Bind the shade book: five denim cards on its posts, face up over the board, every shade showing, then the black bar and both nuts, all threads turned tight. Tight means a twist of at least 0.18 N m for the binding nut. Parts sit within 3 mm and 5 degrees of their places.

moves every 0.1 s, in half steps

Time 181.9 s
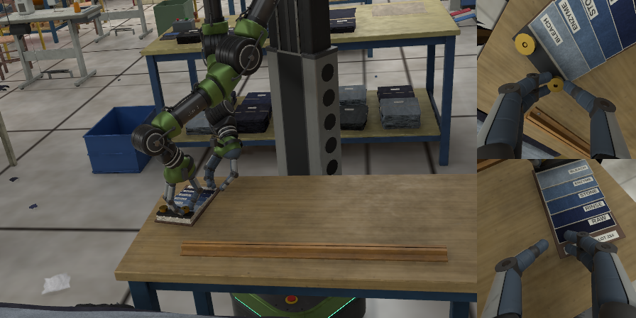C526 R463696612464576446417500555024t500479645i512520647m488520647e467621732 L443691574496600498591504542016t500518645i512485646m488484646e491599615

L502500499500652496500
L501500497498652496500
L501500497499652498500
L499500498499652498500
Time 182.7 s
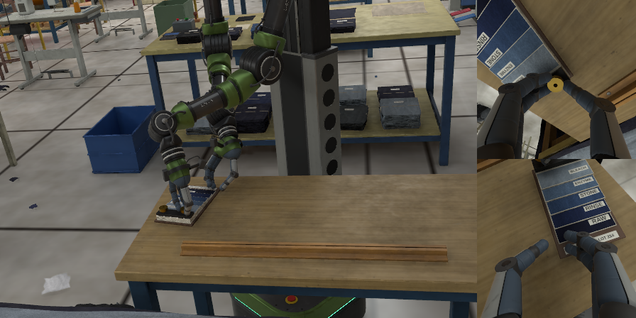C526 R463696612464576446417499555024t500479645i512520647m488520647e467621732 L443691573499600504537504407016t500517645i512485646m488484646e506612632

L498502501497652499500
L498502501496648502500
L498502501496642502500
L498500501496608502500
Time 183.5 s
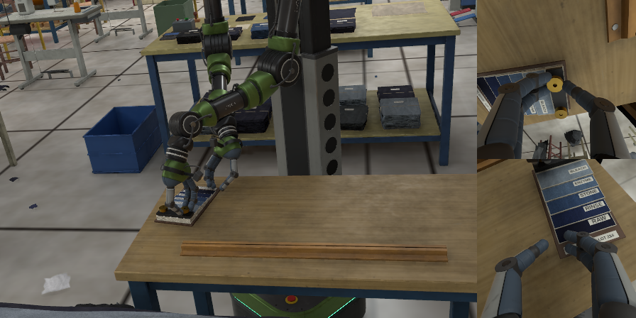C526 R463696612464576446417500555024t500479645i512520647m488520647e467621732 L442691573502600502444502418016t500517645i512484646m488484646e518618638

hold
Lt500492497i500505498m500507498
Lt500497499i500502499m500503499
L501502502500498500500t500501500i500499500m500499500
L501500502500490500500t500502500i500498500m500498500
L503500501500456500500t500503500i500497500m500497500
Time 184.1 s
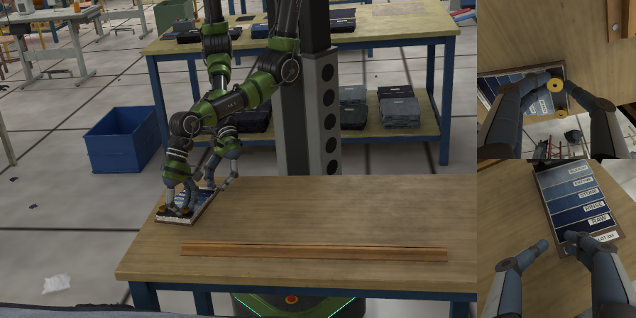C526 R463696612464576446417500555024t500479645i512520647m488520647e467621732 L442691573501600502444502417019t500518645i512483646m488482647e519618638

L503500501500416500500t500504500i500496500m500496500
L503500501500382500500t500504500
L502498499498362501500
L502496499496352502500i500498500m500498500
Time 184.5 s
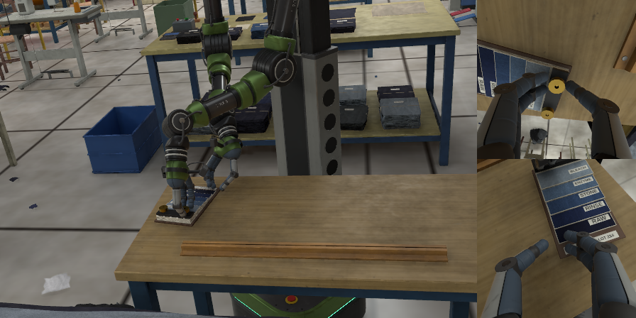C526 R463696612464576446417499555024t500479645i512520647m488520647e467621732 L443691574500600504493504400027t500522645i512479646m488479647e514616636

L501496497496348500500
L502496499497348499500t500501500
L502496499497348499500
L503496501499350498500i500499501
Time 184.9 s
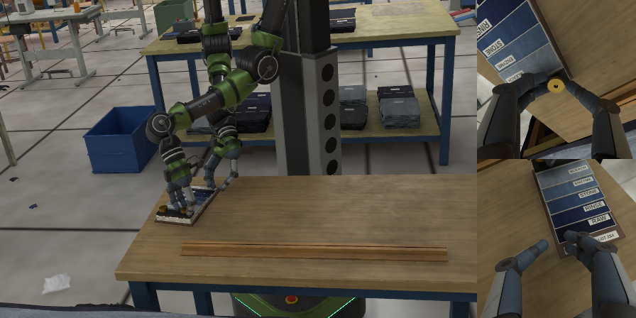C526 R463696612464576446417500555024t500479645i512520647m488520647e467621732 L443691574497600502567504426029t500523645i512478646m488477647e502610630

L503496501499348498500
L504498503499348498500
L504498503501348497500
L504498503502350499500
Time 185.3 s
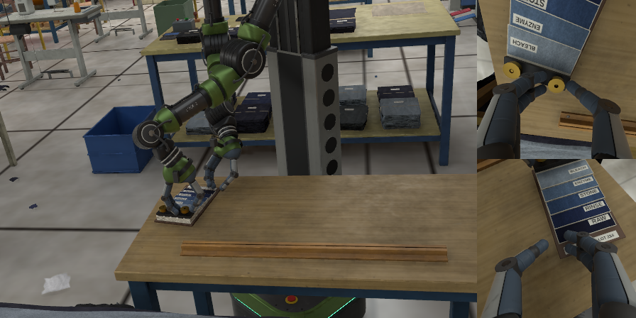C526 R463696612464576446417500555024t500479645i512520647m488520647e467621732 L443691574496600499600504499030t500524645i512477647m488477647e492602621

L504496503502350499500
L504496503502350499500
L502498504502348499500
Rm500505502 L502498504502348499500
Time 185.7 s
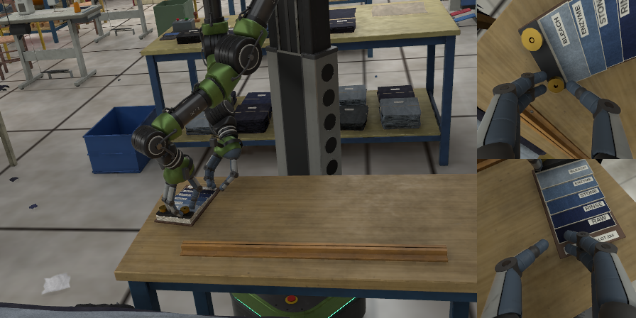C526 R463696612464576446417499555024t500479645i512520647m488520647e467621732 L443691574497600497570504571030t500524645i512477647m488477647e491598613

L500498504500348500500
L499498503501348502500
L500498504501348502500
L499498503501348502500
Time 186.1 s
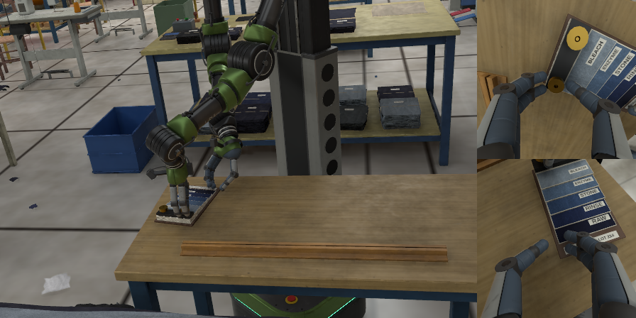C526 R463696612464576446417499555024t500479645i512520647m488520646e467621732 L442691574500600496506504600030t500524645i512477647m488477647e501604616

L499498503501348502500
L499498503501348502500
L499500503502348504500
L499498503502350504500
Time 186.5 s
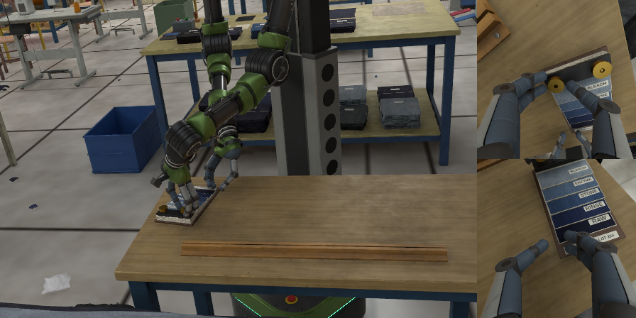C526 R463696612464576446417499555025t500479645i512520647m488520646e467621732 L442691574503600497424504565030t500524645i512477647m488477647e511612624

L498498501500350504500
L498498501499352503500
L498498501499356503500
L497498499497386504500
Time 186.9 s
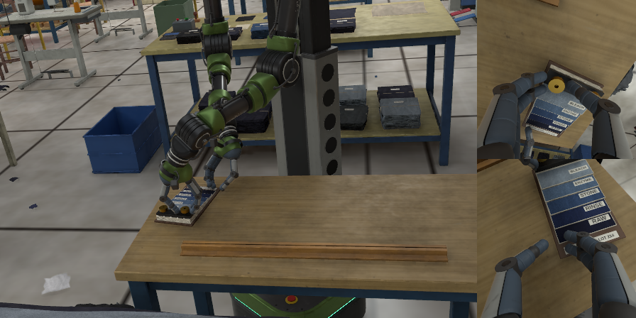C526 R463696612464576446417499555025t500479645i512520647m488520646e467621732 L443691574504600500400504500030t500524645i512477647m488477647e518617634

L496498500498428505500
hold
hold
L501500502500496500500
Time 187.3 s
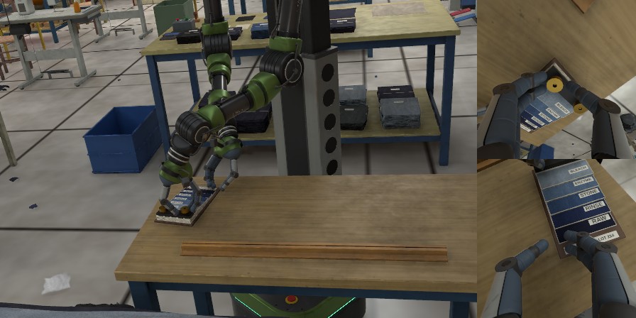C526 R463696612464576446417500555025t500479645i512520647m488520646e467621732 L442691573502600501408502461030t500524645i512477647m488477647e520618636

hold
hold
Li500502500m500501500
Lt500496501i500506500m500505500
hold
